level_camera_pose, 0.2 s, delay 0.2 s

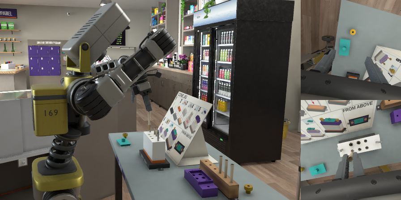R -5 245 1282, 28 96 6, 24 -1 -97, 11. L -132 257 1563, 0 100 0, 97 0 24, 72. Base. Camera 479, 0 16 99, 100 -1 0
R499561571528596506524499403011 L467564641500600500597500524072 B500500500

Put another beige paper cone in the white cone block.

R499563570528596507524500403010
